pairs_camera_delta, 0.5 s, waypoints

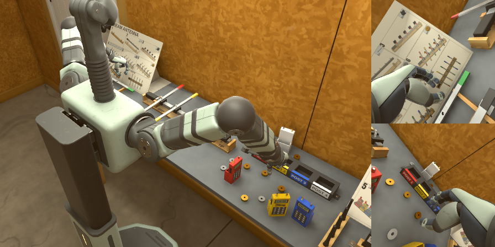R 315 163 1177, 2 76 65, 67 -50 56, 33, tips 13 17 104, 20 62 105, 5 62 105, -8 34 55. L -339 -270 1759, 1 76 65, -84 36 -41, 20, tips 13 -23 104, 20 -55 105, 5 -56 105, -8 -34 55. Base. Camera 1031, -2 -76 -65

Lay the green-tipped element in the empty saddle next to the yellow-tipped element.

R: position x=+0 y=+0 z=+0 grip=-1 thumb thumb_x=+0 thumb_y=+0 thumb_z=+0 index index_x=+0 index_y=+0 index_z=+0 middle middle_x=+0 middle_y=+1 middle_z=+0 ring ring_x=+0 ring_y=+0 ring_z=+0 | L: position x=-50 y=-8 z=+53 rotation rx=+0.1 ry=-10.4 rz=-9.0 grip=+1 thumb thumb_x=+0 thumb_y=+0 thumb_z=+0 index index_x=+0 index_y=+0 index_z=+1 middle middle_x=+0 middle_y=+0 middle_z=+0 ring ring_x=+0 ring_y=+0 ring_z=+0 | base forward=+0 left=+0 turn_left=+0.0
